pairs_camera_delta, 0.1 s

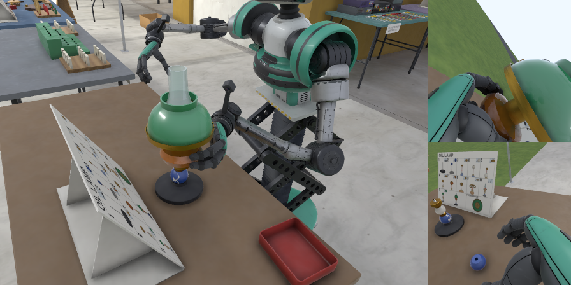R -206 -251 1123, 46 89 0, -70 36 -62, 72, tips 15 3 124, 21 90 125, 4 90 125, -12 91 122, -27 92 108. L -63 13 653, -82 23 -52, -56 -51 66, 80, tips 13 3 125, 23 -91 126, 5 -93 125, -9 -30 77, -22 -42 51. Base. Camera 618, 5 -84 -55

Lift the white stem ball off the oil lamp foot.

R: position x=+1 y=-1 z=+0 grip=+1 thumb thumb_x=+0 thumb_y=+0 thumb_z=+0 index index_x=+0 index_y=+0 index_z=+0 middle middle_x=+0 middle_y=-1 middle_z=+0 ring ring_x=+0 ring_y=+0 ring_z=+0 little little_x=+0 little_y=+0 little_z=+0 | L: position x=+9 y=+23 z=-34 rotation rx=-0.3 ry=+5.4 rz=+3.5 grip=-15 thumb thumb_x=+6 thumb_y=-47 thumb_z=-3 index index_x=-1 index_y=+21 index_z=-1 middle middle_x=+1 middle_y=+24 middle_z=-3 ring ring_x=+0 ring_y=-1 ring_z=+3 little little_x=+0 little_y=+0 little_z=+0 | base forward=+0 left=+0 turn_left=+0.0
